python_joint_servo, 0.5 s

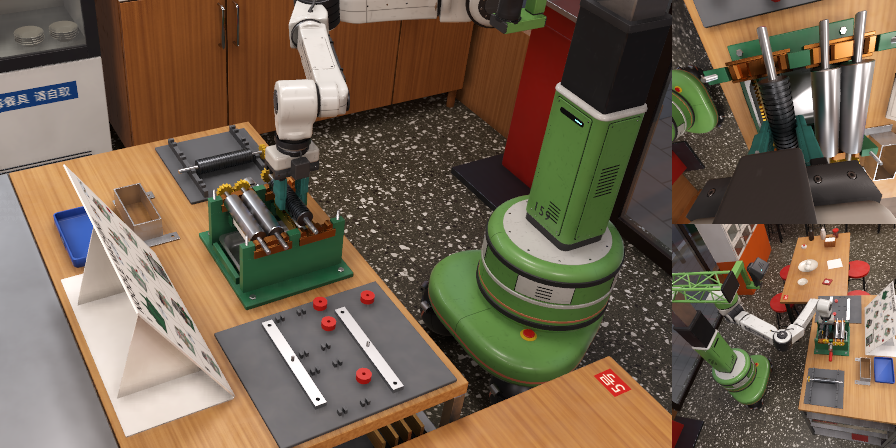R joints 30 85 -98 104 83 -83 -17, 855 134 960, 0 0 -100, 100 2 0, 34. Torso joints 464. Base. Camera 1450 1350 1953, -40 -68 -61, -89 46 6
arm.servo_j([0.527, 1.480, -1.710, 1.812, 1.445, -1.457, -0.291])
arm.gripper.move(0.034)
torso.move(0.464)
base.move(0.000, 0.000, 0.000)

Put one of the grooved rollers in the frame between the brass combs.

arm.servo_j([0.523, 1.465, -1.721, 1.799, 1.429, -1.449, -0.297])
arm.gripper.move(0.000)
